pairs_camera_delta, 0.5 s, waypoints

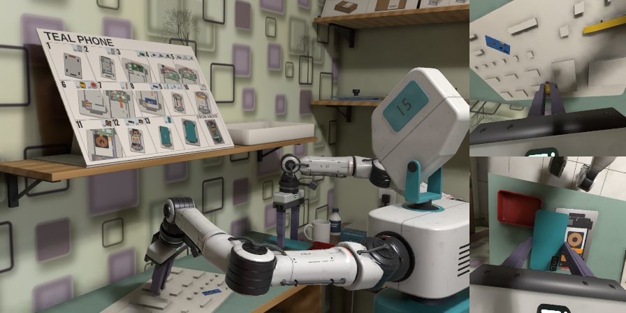R 176 279 1667, -2 99 13, -57 9 -82, 78. L -202 341 1315, -28 83 49, -50 31 -81, 12. Base. Camera 541, 1 -99 -13

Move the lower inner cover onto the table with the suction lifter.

R: position x=+72 y=-12 z=+96 rotation rx=-0.3 ry=+6.5 rz=+0.6 grip=-9 | L: position x=+52 y=-21 z=+32 rotation rx=-1.2 ry=+0.0 rz=+0.6 grip=-12
